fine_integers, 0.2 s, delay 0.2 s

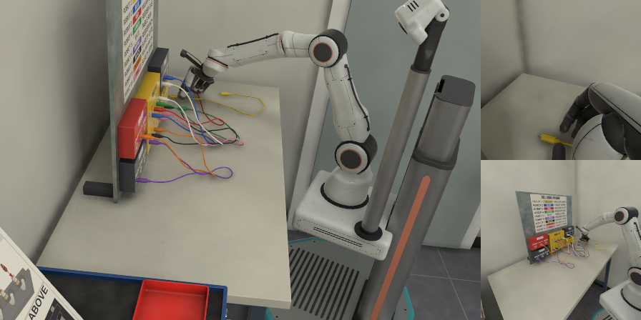R 794 -100 23, 46 19 -87, 38 -92 0, 8, tips 24 46 154, 25 88 156, 9 62 105, -14 57 94, -31 55 84. Base. Camera -102 1474 918, 30 -78 -55, -90 -42 11
79434,-10029,2347,-28904,-5740,-7615,800,2418,4566,15436,2487,8792,15640,882,6200,10492,-1385,5740,9369,-3051,5523,8447,0,0,0

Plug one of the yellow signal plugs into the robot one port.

80315,-10036,1793,-28769,-5952,-7626,764,2416,4605,15437,2492,8742,15619,872,6211,10516,-1389,5755,9358,-2962,5525,8399,6,5,-1
